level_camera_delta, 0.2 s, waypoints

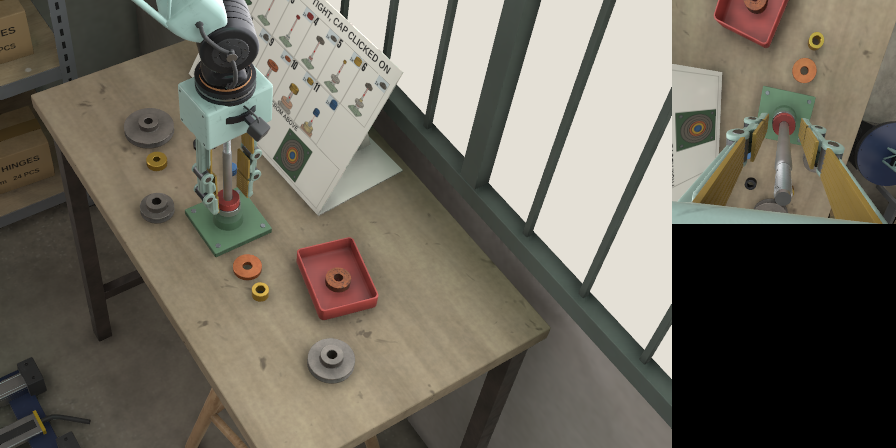R -85 1290 1096, 0 100 0, -80 0 -60, 54. Camera 1379, 6 78 62, 100 -7 0

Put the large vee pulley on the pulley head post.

R490485512500500500503
